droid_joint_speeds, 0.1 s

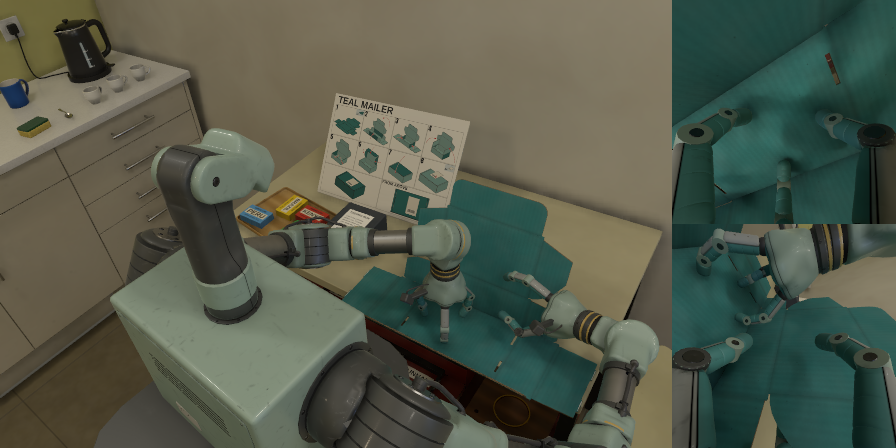R joints 36 27 -25 67 135 -84 -8, 576 -117 106, 17 96 -23, 78 1 63, 81, tips 0 -48 146, 41 24 146, -42 26 147. L joints 56 8 -67 82 96 -123 21, 497 2 17, 0 -1 -100, -7 100 -1, 80, tips 0 48 146, 43 -24 146, -41 -24 146. Torso joints 399. Base. Camera -177 -408 951, 53 56 -63, 66 -74 -11

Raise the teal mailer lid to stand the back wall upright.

[-0.05, 0.02, -0.05, 0.23, -0.48, -0.19, -0.73, 0.54, 0.000, 0.000, 0.000, 0.000, 0.000, 0.000, -0.001, -0.012, 0.001, -0.01, -0.01, 0.00, -0.01, -0.01, 0.01, -0.01, 0.43, 0.000, 0.000, 0.000, 0.000, 0.000, 0.000, 0.000, 0.000, 0.000, 0.000, 0.000, 0.000, 0.00]
